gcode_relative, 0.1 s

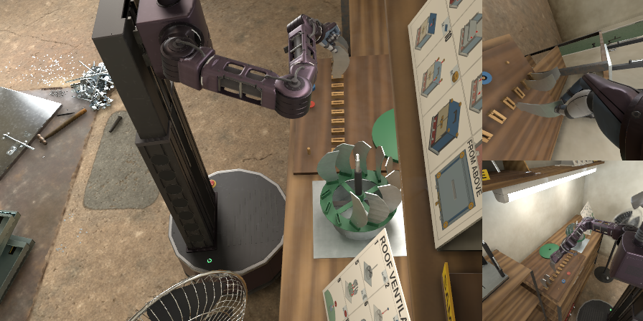R 479 44 180, 49 -8 -87, 18 98 1, 0, tips 12 35 105, 14 45 106, 5 38 54, -8 35 49, -18 35 44. Base. Camera 379 -1284 1356, -13 62 -77, 98 -2 -18

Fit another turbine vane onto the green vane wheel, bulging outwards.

G91 G1 X-0.4 Y-23.3 Z15.1 A0.1 B0.0 C-2.2 S0.0
